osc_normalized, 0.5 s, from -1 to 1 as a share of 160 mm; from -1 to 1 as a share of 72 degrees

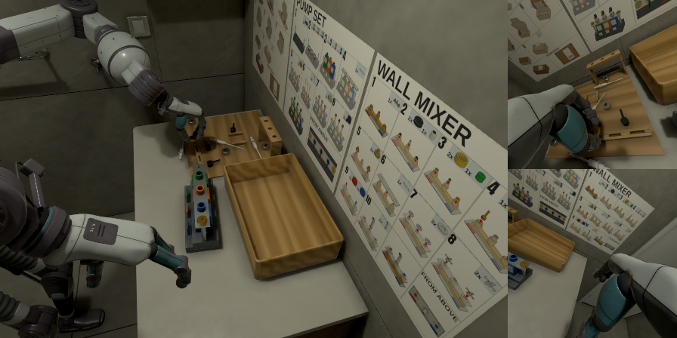R 613 -354 1209, 0 0 -100, 100 0 0, 119, tips 21 -14 152, 30 130 154, 6 130 154. L 664 305 995, 0 0 -100, -86 -50 0, 18, tips 21 -38 153, 34 -76 156, 9 -75 154. Camera 765 -637 1711, 10 72 -69, 99 -11 2

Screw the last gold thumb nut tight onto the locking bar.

[0.001, 0.001, 0.000, 0.000, 0.000, 0.000, -1.00, 0.000, 0.000, 0.000, 0.000, 0.000, 0.000, 0.000, 0.000, 0.000, 0.100, -0.692, 0.246, 0.001, -0.004, -0.231, 0.95, 0.000, -0.007, 0.000, 0.000, 0.000, 0.000, 0.002, 0.010, -0.007]
